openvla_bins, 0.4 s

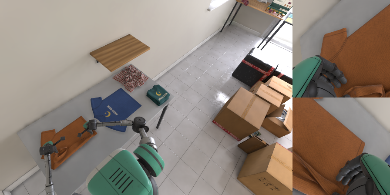R -454 278 1223, 1 68 74, -75 -48 45, 23, tips 15 28 124, 21 66 126, 4 66 125, -12 66 121, -28 68 109. L -665 386 1108, 0 67 74, 75 49 -45, 21, tips 15 -29 124, 21 -65 125, 4 -65 125, -12 -66 122, -28 -68 109. Base. Camera 1225, 11 -58 -80

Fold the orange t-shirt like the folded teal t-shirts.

108 112 137 145 115 140 82 128 126 128 128 131 128 128 131 128 128 131 128 128 130 128 107 112 138 144 114 140 81 128 130 128 128 126 128 128 126 128 128 126 128 128 126 128 128 128 128
